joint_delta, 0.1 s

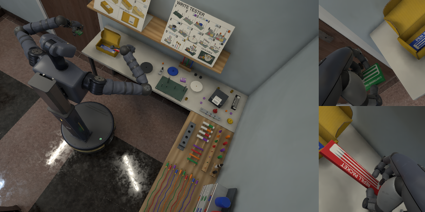R joints 56 57 -46 127 53 -85 46, 503 -220 961, 6 0 -100, 98 17 6, 13, tips 17 27 107, 18 66 107, 6 44 66, -10 42 58, -21 41 53. L joints 65 62 -55 124 60 -82 47, 501 233 964, 0 0 -100, -99 17 0, 22, tips 16 -22 107, 17 -72 107, 6 -45 63, -10 -42 56, -22 -42 51. Torso joints 629. Base. Camera -444 -734 2324, 42 7 -90, 40 -91 12

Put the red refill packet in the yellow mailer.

R537404444476426417534496t500502499i501497498m500500500r500500500l500500500 L499501500500501501499485t500493498i501507497m500500500r500500500l500500500 B500500500
